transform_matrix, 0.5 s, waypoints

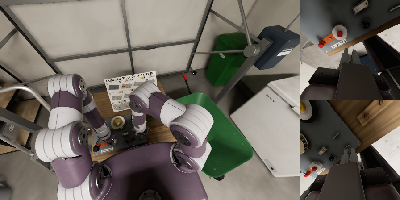R 287 -26 97, 0 1 -100, -51 -86 -1, 8. L 268 181 121, -16 2 -99, -63 -77 9, 13. Base. Camera 14 -19 896, 56 -15 -82, -25 -97 0
right matrix: 0.859 -0.512 0.003 0.287 -0.512 -0.859 0.010 -0.026 -0.003 -0.010 -1.000 0.097; gripper: 0.008
left matrix: 0.758 -0.631 -0.163 0.268 -0.638 -0.770 0.016 0.181 -0.135 0.092 -0.987 0.121; gripper: 0.013
base: 0.000 0.000 0.000

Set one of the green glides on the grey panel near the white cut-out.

right matrix: 0.859 -0.511 0.002 0.285 -0.511 -0.859 0.003 -0.037 0.000 -0.003 -1.000 0.099; gripper: 0.009
left matrix: 0.774 -0.610 -0.168 0.273 -0.617 -0.787 0.016 0.173 -0.142 0.091 -0.986 0.120
